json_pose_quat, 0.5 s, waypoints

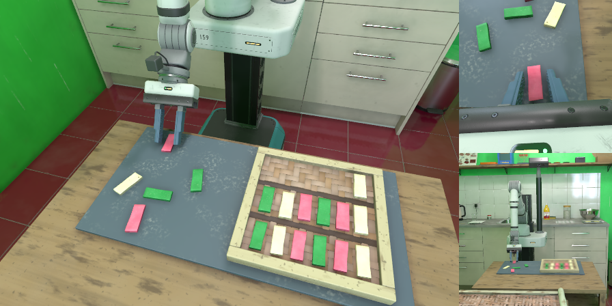R 571 26 806, 68 10 -73, 13 -99 -1, 33. Camera 955 308 1242, -64 -23 -73, -31 95 -2
{"arm": {"position": [0.571, 0.026, 0.806], "rotation": [0.029, -0.927, -0.060, -0.369], "gripper": 0.033}}

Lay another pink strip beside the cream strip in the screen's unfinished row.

{"arm": {"position": [0.571, 0.027, 0.806], "rotation": [0.030, -0.927, -0.064, -0.368], "gripper": 0.017}}
